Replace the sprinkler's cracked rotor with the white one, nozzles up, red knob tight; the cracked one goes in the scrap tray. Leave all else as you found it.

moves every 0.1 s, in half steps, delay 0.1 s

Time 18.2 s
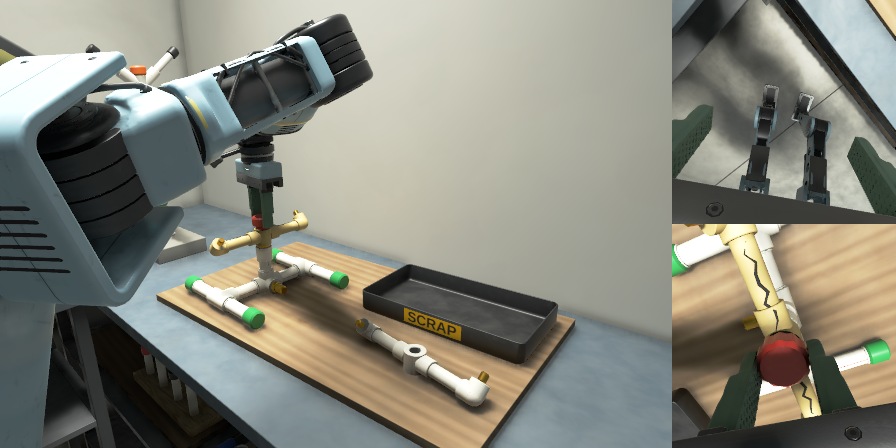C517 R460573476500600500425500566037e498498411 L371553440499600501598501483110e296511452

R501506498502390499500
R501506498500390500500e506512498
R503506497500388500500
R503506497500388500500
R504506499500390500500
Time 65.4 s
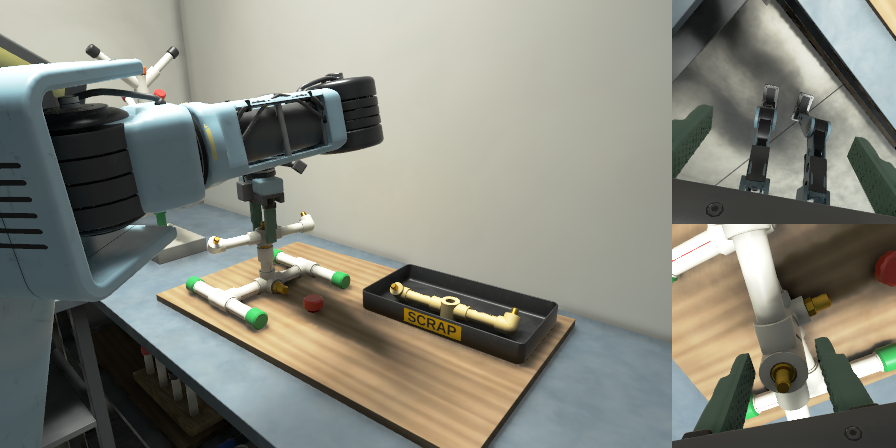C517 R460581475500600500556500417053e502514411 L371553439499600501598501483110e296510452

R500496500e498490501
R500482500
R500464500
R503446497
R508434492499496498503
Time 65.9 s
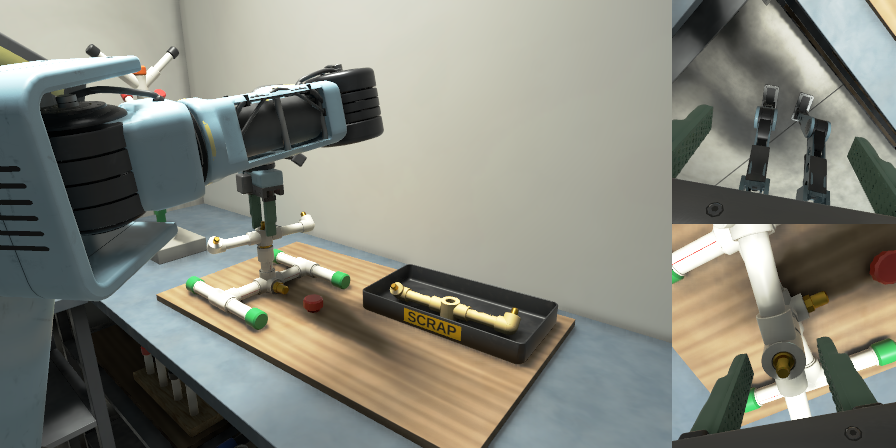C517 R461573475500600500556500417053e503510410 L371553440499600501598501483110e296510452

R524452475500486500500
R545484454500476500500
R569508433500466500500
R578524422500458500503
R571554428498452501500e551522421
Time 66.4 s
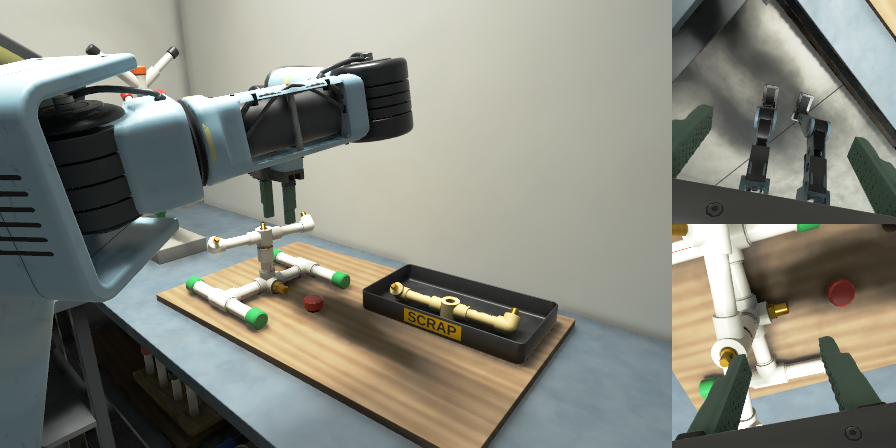C517 R474569461500600501575500434059e515510395 L371553440499600501598501483110e296510452

R559582442498450499500
R539598462499454498500
R525600477500460500500
R515578486500470500500
R510548491500482500503
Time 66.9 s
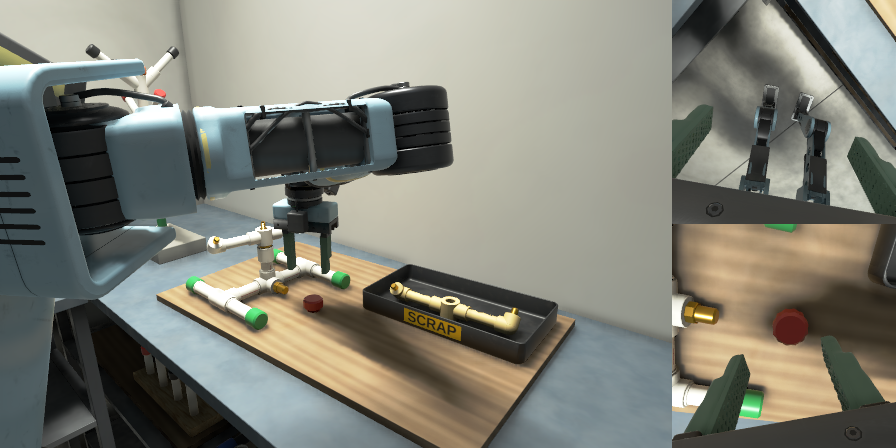C517 R485593451500600500595500469059e520519385 L371553440499600501598501483110e296510452

R503522497500492500500
hold
R500500500
hold
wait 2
R500510500500500500495
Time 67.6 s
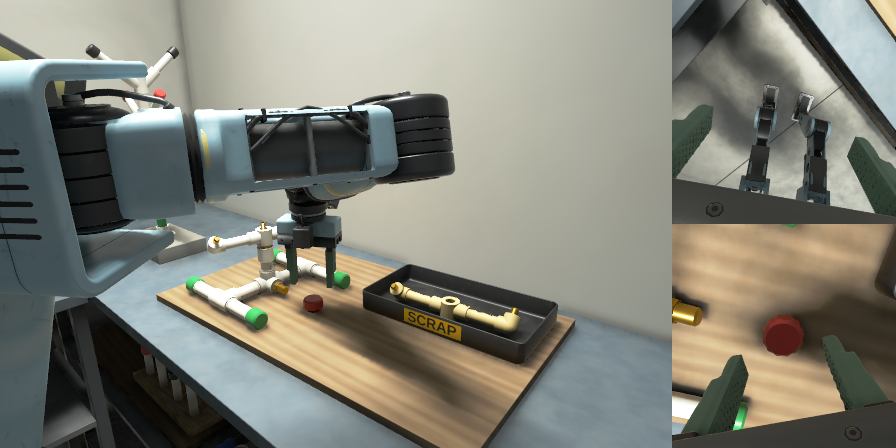C517 R485596451500600500596500472062e521521385 L371553440499600501598501483110e296510452

R499524498500500500493
R499540498
R500548500
R502542499e496508509
R502530499
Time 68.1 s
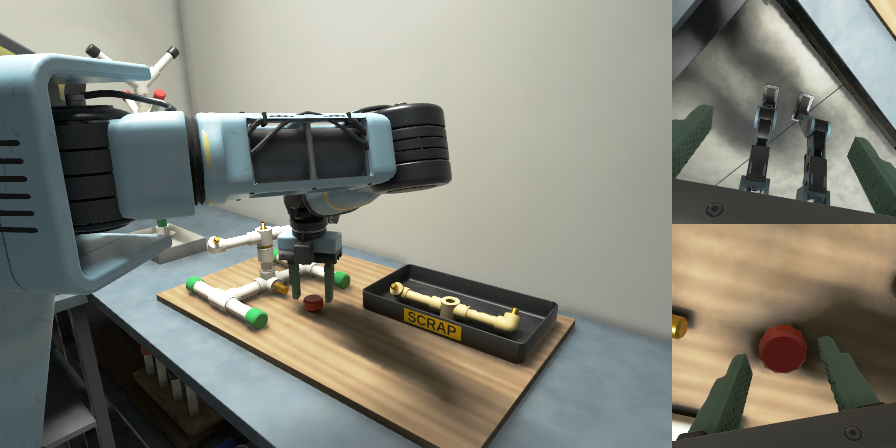C517 R485606450500600499596500472055e520524387 L371553440499600501598501483110e296510452

R500514500
R500506500500500500460
R500500500500500500460
R500500500500500500460
R500500500500500500462
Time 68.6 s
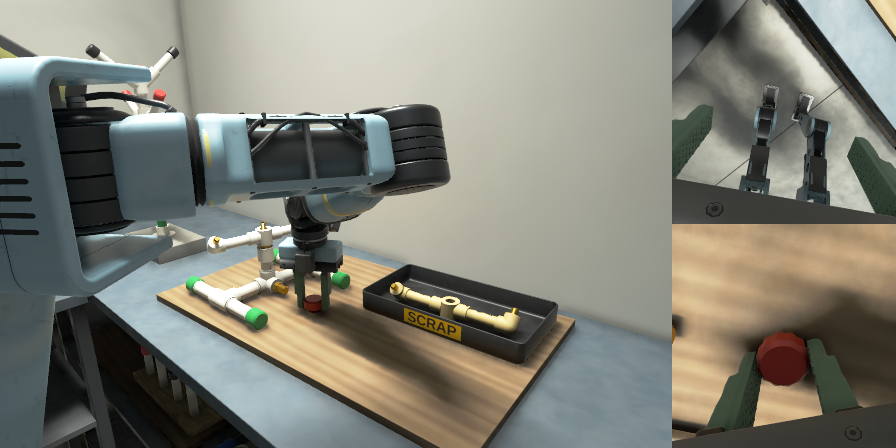C517 R485608450500600500596500472037e520524387 L371553440499600501598501483110e296511452

hold
hold
R500484500
R498464501
R497432503502494499500
R495406504500488500500
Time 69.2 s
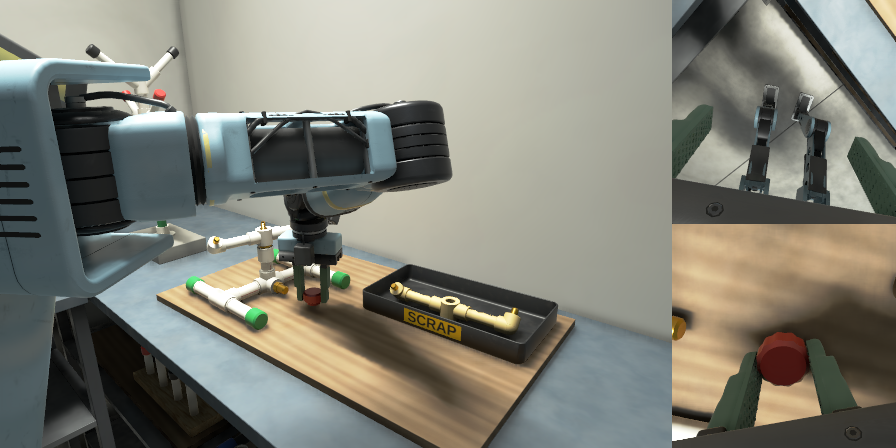C517 R485600451500600500597500474037e520522385 L371553440499600501598501483110e296511452

R491388507500482500500
R487382512500474500500e497456503
R479386520500470500500e490452515
R467394532500468500500
R449420549498466501500
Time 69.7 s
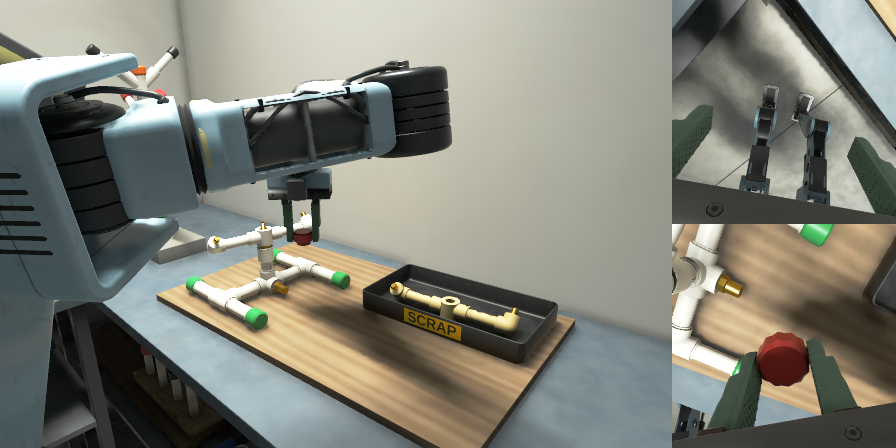C517 R480569455500600501600500498037e519510388 L371553439499600501598501483110e296510452

R433446566498466501500
R426470577499468498500
R427490574502474499500
R445500555502482499500
R467500532500490500500
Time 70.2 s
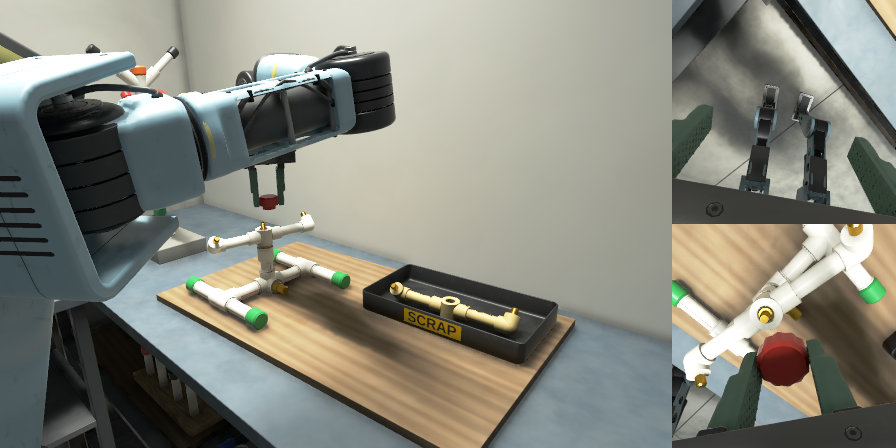C517 R462561473500600500597500524037e504507408 L371553440499600501598501483110e296510452

R485500514500496500500
hold
hold
hold
R502512499501486502500e503498497
R502524499501474502500
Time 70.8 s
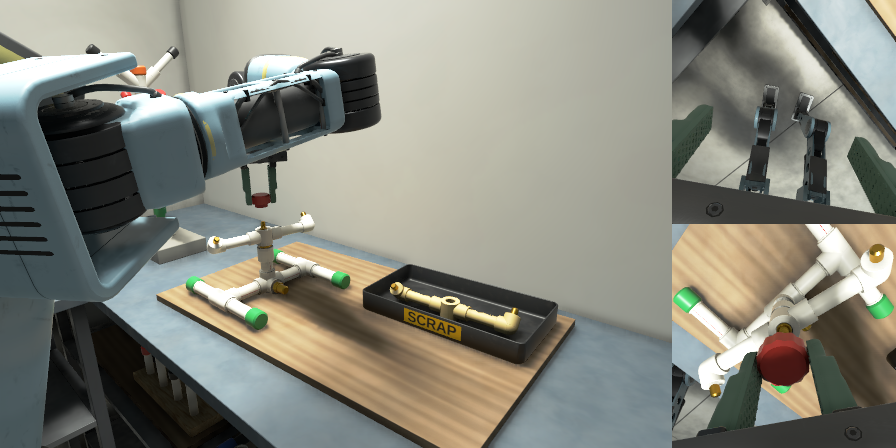C517 R460562475500600500596500527037e502507410 L371553440499600501598501483110e296510452

R502528499500480500500
R500524500502490499500
R500524500500496500500
R500524500
R500520500
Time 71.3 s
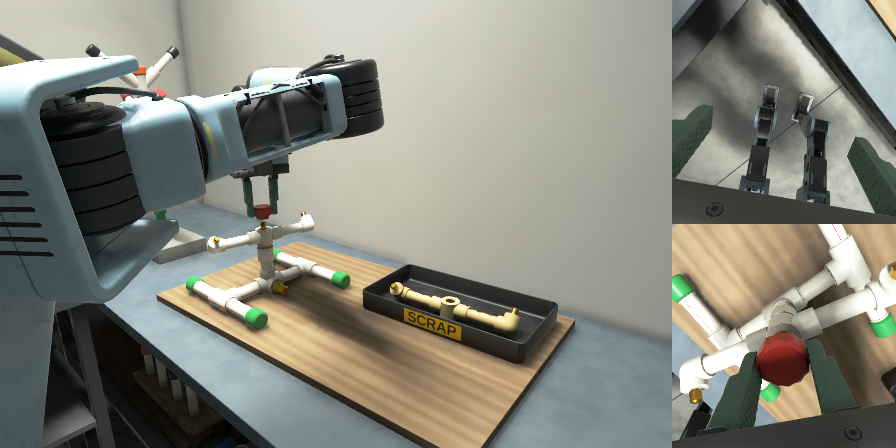C517 R460569475500600500592500539037e503510410 L371553440499600501598501483110e296510452

R500518500
hold
hold
hold
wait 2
R500502500500518500500
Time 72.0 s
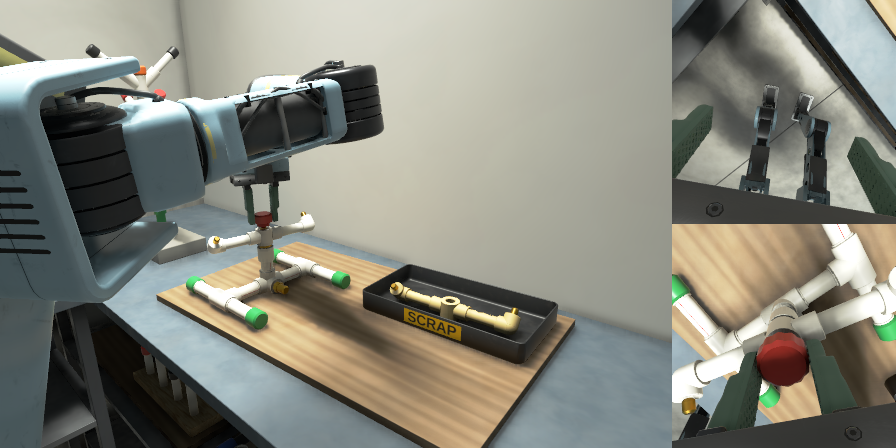C517 R460571475500600500592500540037e503511410 L371553439499600501598501483110e296510452

R500502500500550500500
R501502502500574500500
R502502501500582500500
R502502501500582500500
R502502501498582501500
